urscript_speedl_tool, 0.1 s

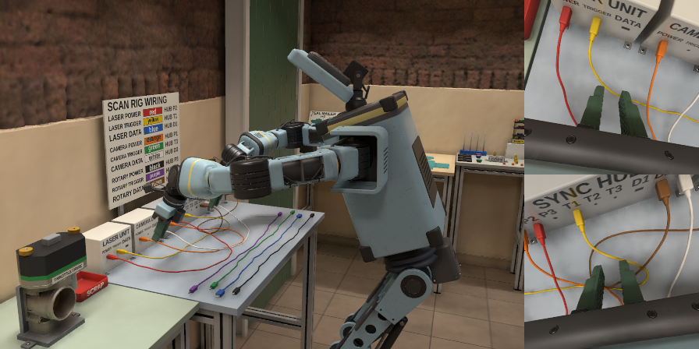R -174 534 1800, -38 91 18, 43 0 90, 22. L -310 535 1452, -40 91 12, 29 0 96, 22. Base. Camera 1454, 0 23 97, 100 -1 0

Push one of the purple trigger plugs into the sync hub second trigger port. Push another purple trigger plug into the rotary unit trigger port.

speedl(in_tool([-0.054, 0.114, -0.010, -0.31, 0.00, 0.66]), a=5) # right
rq_move(205) # right
speedl(in_tool([-0.068, -0.057, -0.017, 0.30, 0.00, -0.65]), a=5) # left
rq_move(205) # left
set_base([0.000, 0.000, 0.00])
